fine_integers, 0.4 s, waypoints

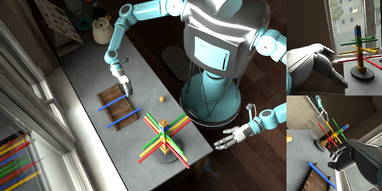R 551 -273 843, 36 38 -85, 32 81 49, 15, tips 15 32 124, 24 62 125, 6 62 125. L 527 268 895, 40 -64 -65, -87 -4 -49, 96, tips 15 12 123, 21 -106 124, 4 -106 125. Base. Camera 1021 340 2094, -35 -37 -86, -58 80 -11
55092,-27293,84324,5896,27150,6673,1460,1517,3215,12423,2394,6197,12506,636,6153,12528,52679,26827,89461,17856,-20852,12456,9600,1517,1197,12310,2121,-10567,12424,406,-10621,12529,0,0,0

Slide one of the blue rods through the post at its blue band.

54568,-36232,76207,6560,26954,5334,1429,1523,3217,12426,2383,6253,12491,633,6160,12483,52688,26831,89462,17859,-20854,12456,9600,1514,1192,12311,2123,-10560,12426,406,-10614,12531,4,-4,0
